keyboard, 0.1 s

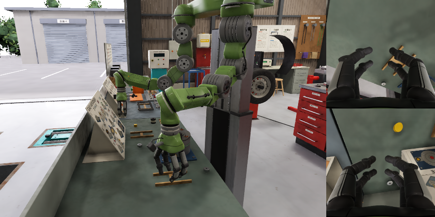R -280 443 1426, 1 100 -9, 9 -9 -99, 20, tips 19 -18 147, 18 18 147, -18 18 147, -18 -18 147. L 20 419 663, 0 100 1, -65 0 76, 37, tips 19 27 146, 18 -26 147, -18 -26 147, -18 27 146. Base. Camera 519, 0 28 96, 100 1 0

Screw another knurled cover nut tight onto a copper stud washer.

R> a19 f3 s2
